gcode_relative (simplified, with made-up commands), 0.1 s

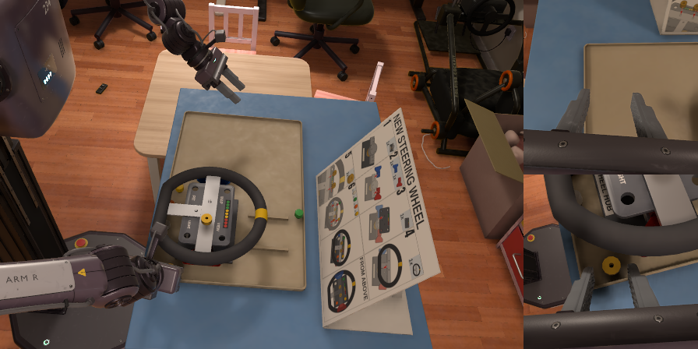R 364 -240 48, 10 57 -82, 98 -18 0, 39. L 479 262 132, 74 -11 -66, -14 -99 0, 48. Base. Camera 520 -713 919, 3 66 -75, 100 4 8

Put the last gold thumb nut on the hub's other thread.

G4 P0
